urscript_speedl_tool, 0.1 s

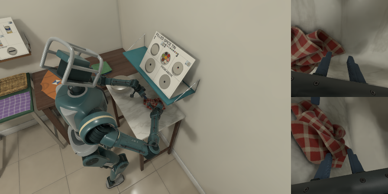R 127 1027 832, 23 49 84, 45 -82 36, 37. L 1 1047 958, 39 90 18, -46 2 89, 38. Base. Camera 1084, 1 74 67, 100 -1 0

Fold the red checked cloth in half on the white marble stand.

speedl(in_tool([-0.005, 0.004, 0.063, 0.00, 0.00, 0.00]), a=5) # right
rq_move(168) # right
speedl(in_tool([0.026, -0.001, 0.045, 0.00, 0.00, 0.00]), a=5) # left
rq_move(167) # left
set_base([0.000, 0.000, 0.00])
